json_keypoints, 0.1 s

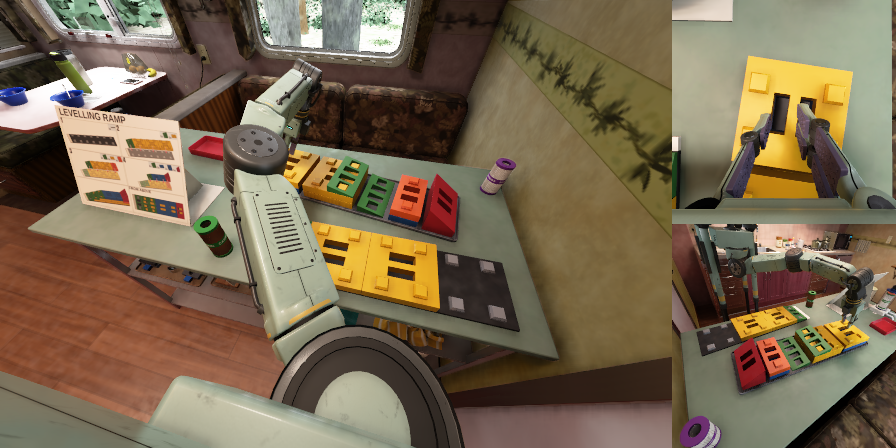R 858 349 112, 0 38 -92, 100 1 0, 32. Base. Head 14 50. Camera 231 19 543, 62 15 -77, 24 -97 0
{"arm": {"points": [858.0, 303.3, 222.9, 831.5, 349.1, 112.0, 883.8, 349.7, 112.1]}, "base": [0.0, 0.0, 0.000], "head": [0.243, 0.873]}

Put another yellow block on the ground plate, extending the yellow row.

{"arm": {"points": [863.3, 312.3, 215.8, 842.3, 359.9, 104.5, 894.3, 354.6, 104.7]}, "base": [-0.1, 0.2, 0.000]}
